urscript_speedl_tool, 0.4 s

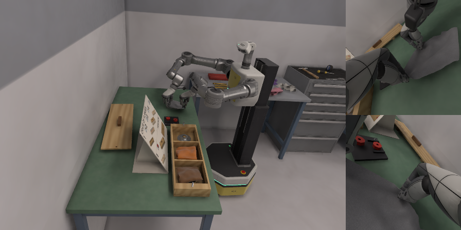R 14 840 1571, 0 100 0, -79 0 -61, 0, tips 17 41 135, 18 56 136, 7 48 68, -11 47 60. L 141 793 1490, 0 100 0, 100 0 10, 0, tips 17 -43 136, 18 -55 135, 7 -49 67, -11 -47 60. Base. Camera 866, 4 51 86, 100 -7 0

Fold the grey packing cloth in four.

speedl(in_tool([-0.021, 0.045, -0.018, -0.01, 0.01, -0.11]), a=5) # right
rq_move(255) # right
set_thumb([0.000, 0.000, 0.000]) # right
set_index([0.000, 0.000, 0.000]) # right
set_middle([0.000, 0.000, 0.000]) # right
set_ring([0.000, 0.000, 0.000]) # right
speedl(in_tool([0.000, 0.000, 0.000, 0.00, 0.00, 0.00]), a=5) # left
rq_move(255) # left
set_thumb([0.000, 0.000, 0.000]) # left
set_index([0.000, 0.000, 0.000]) # left
set_middle([0.000, 0.000, 0.000]) # left
set_ring([0.000, 0.000, 0.000]) # left
set_base([0.000, 0.000, 0.000])
